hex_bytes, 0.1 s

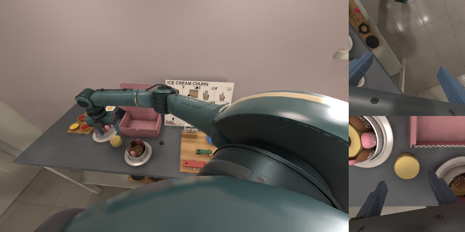R -326 473 363, 1 100 0, 99 -1 14, 69. L -353 194 -43, 0 100 1, -73 0 -69, 110. Base. Head -43 45. Camera 580, 0 70 71, 100 0 0

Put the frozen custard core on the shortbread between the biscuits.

8017FD8598008008005EA800800800800800800000800800800800800
